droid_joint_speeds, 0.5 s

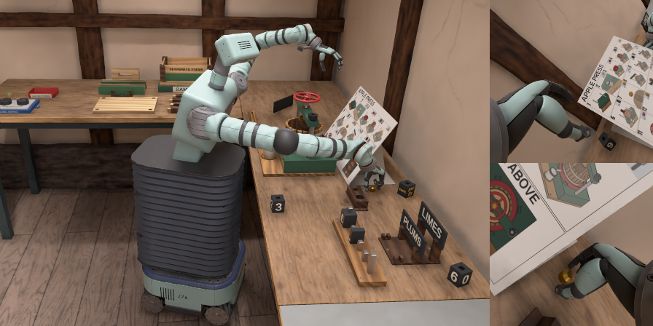R joints 101 37 -90 48 114 -47 12, 753 -105 794, 0 0 -100, 85 52 0, 25, tips 13 13 105, 13 65 105, 5 37 63. L joints 64 114 -21 108 122 -60 32, 538 360 1111, 33 -9 -94, -91 25 -34, 56, tips 13 -5 104, 18 -73 105, 4 -73 105. Torso joints 125. Base. Camera 561 -1702 1689, -17 87 -47, 98 21 3

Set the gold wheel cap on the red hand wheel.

[0.00, 0.00, 0.00, 0.00, 0.00, 0.00, 0.00, 0.85, 0.000, 0.010, 0.000, 0.000, -0.015, 0.000, 0.000, 0.000, 0.000, 0.00, 0.00, 0.00, 0.00, 0.00, 0.00, 0.00, 0.30, 0.000, 0.000, 0.000, 0.000, 0.000, 0.000, 0.000, 0.000, 0.000, 0.000, 0.000, 0.000, 0.000]
